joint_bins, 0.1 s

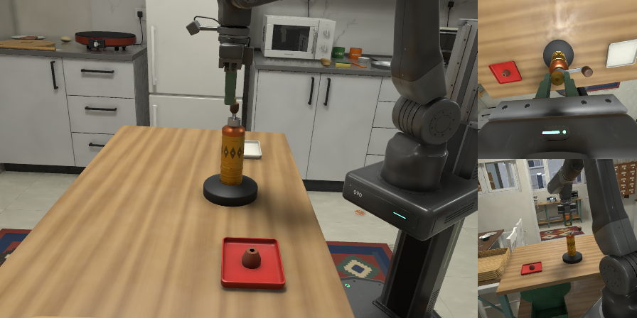R joints 19 28 77 0 75 -160, 513 -215 245, 0 0 -100, -63 -78 0, 25. Torso joints 443. Camera 991 470 452, -55 -74 -39, -81 58 6

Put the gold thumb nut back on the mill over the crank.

127 128 132 127 123 128 1 128
